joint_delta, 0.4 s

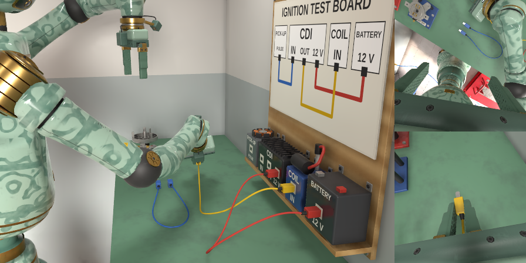R joints 53 11 -46 70 72 -64 -19, 627 6 863, 39 60 -70, 90 -41 15, 15. L joints 132 12 -96 92 -92 110 -137, 412 -1 1176, 0 0 -100, 0 -100 0, 110. Torso joints 317. Base. Camera 16 -1015 1291, 49 83 -26, 86 -51 -1

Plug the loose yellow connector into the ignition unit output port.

R449531493646232489716485 B500500500
